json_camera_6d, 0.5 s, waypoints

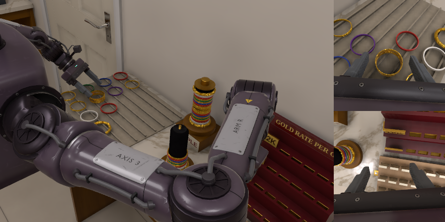R 174 148 854, -2 60 80, 78 52 -36, 78. L -290 -92 1306, 71 66 25, -27 58 -77, 80. Base. Camera 797, 5 -79 -61
{"right": {"position": [0.174, 0.148, 0.854], "rotation": [0.629, -0.616, 0.475, 0.777, 0.516, -0.361], "gripper": 0.078}, "left": {"position": [-0.290, -0.092, 1.306], "rotation": [0.655, -0.480, -0.583, -0.266, 0.576, -0.773], "gripper": 0.080}, "base": [0.000, 0.000, 0.000]}

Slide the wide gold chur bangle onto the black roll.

{"right": {"position": [0.174, 0.148, 0.854], "rotation": [0.629, -0.616, 0.475, 0.777, 0.516, -0.360], "gripper": 0.078}, "left": {"position": [-0.283, -0.070, 1.319], "rotation": [0.655, -0.480, -0.584, -0.266, 0.576, -0.773], "gripper": 0.080}, "base": [0.000, 0.000, 0.000]}
